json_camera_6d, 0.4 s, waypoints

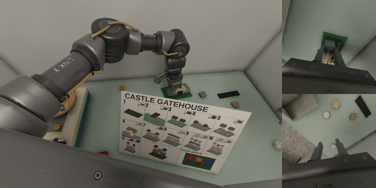R 495 76 450, 0 57 82, 39 -76 52, 43. L 166 -25 703, 14 54 83, -23 -80 56, 30. Base. Camera 628, 0 -57 -82
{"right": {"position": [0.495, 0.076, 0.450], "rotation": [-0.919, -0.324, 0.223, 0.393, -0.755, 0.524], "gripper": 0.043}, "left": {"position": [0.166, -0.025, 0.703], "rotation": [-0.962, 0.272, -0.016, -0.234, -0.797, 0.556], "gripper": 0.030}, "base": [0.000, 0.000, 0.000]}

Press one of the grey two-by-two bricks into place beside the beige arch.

{"right": {"position": [0.496, 0.076, 0.451], "rotation": [-0.919, -0.324, 0.223, 0.393, -0.754, 0.526], "gripper": 0.043}, "left": {"position": [0.166, -0.025, 0.703], "rotation": [-0.962, 0.271, -0.017, -0.234, -0.798, 0.556], "gripper": 0.042}, "base": [0.000, 0.000, 0.000]}
